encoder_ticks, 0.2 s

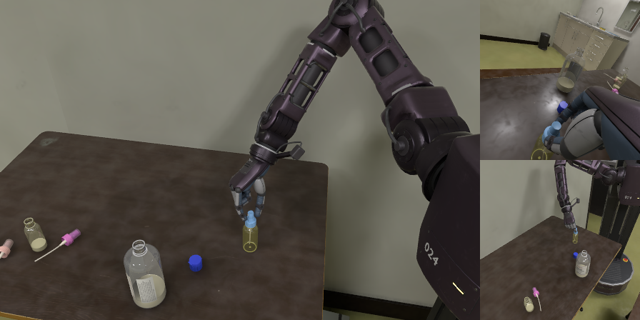R joints 5 116 -51 126 23 9 86, 324 -314 103, -4 36 -93, 98 21 4, 8, tips 15 26 104, 13 55 106, 5 38 52, -8 35 48, -18 35 43. Torso joints 589. Camera 495 291 731, -19 -77 -61, -97 24 0
2101,3365,1470,3486,2306,2153,3032,8,15,26,104,13,55,106,5,38,52,-8,35,48,-18,35,43,589

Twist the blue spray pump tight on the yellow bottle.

1983,3395,1569,3436,2246,2259,3027,9,15,25,104,13,56,106,5,37,56,-8,34,50,-17,34,44,589
